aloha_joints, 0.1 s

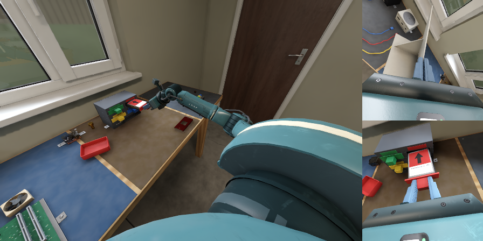R joints 45 49 -34 87 -118 49 -2, 652 -304 113, 77 31 -56, 37 -93 -1, 27. L joints 72 131 -27 111 -70 81 56, 245 545 437, 71 27 -65, 66 -56 50, 2. Torso joints 323. Base. Head -42 38. Camera 94 -57 463, 59 -52 -62, -67 -75 0
[1.248, 2.292, -0.469, 1.930, -1.215, 1.405, 0.979, 0.02, 0.790, 0.851, -0.602, 1.523, -2.054, 0.864, -0.031, 0.24, 0.323, 0.000, 0.000, 0.000, -0.729, 0.665]

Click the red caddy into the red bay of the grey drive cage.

[1.251, 2.293, -0.469, 1.929, -1.212, 1.404, 0.981, 0.00, 0.788, 0.835, -0.604, 1.534, -2.119, 0.861, 0.039, 0.01, 0.323, 0.000, 0.000, 0.000, -0.729, 0.665]
